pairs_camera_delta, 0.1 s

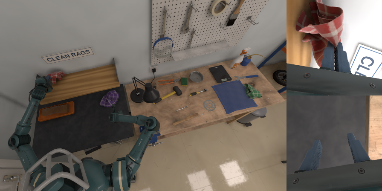R -226 172 1177, -7 7 100, 90 -43 10, 50. L -710 -135 1002, -23 -62 76, -12 -75 -65, 4. Base. Camera 1218, -4 -47 -88

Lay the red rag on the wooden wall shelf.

R: position x=+0 y=+0 z=+0 rotation rx=+0.0 ry=+0.1 rz=+0.1 | L: position x=+4 y=+20 z=+7 rotation rx=-0.2 ry=+0.0 rz=+0.0 grip=+2 | base forward=+0 left=+0 turn_left=+0.0
